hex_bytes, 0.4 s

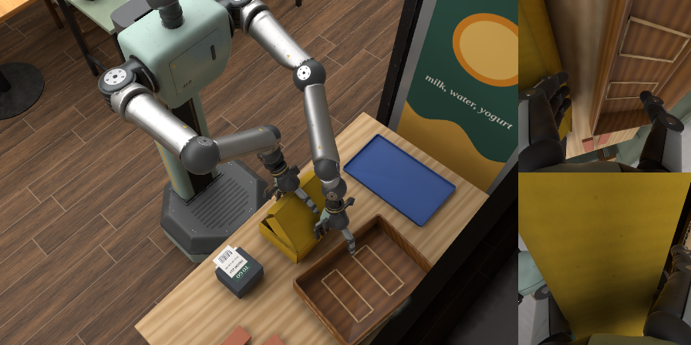R 63 1502 777, 44 80 -41, -58 60 55, 122, tips 0 -69 147, 23 94 135, 0 71 147, -23 94 135. L 174 1541 663, 8 94 -32, 68 -29 -67, 107, tips 0 65 145, 23 -60 147, 0 -60 147, -23 -61 147. Base. Camera 1646, -4 85 52, 100 5 0

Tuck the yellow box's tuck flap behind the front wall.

7FE8E86F166681A7FD0B080080080080080080080080080080080080080480E81080080080010E8008008008007F37FF8007E37FE8007EE7FA807802802
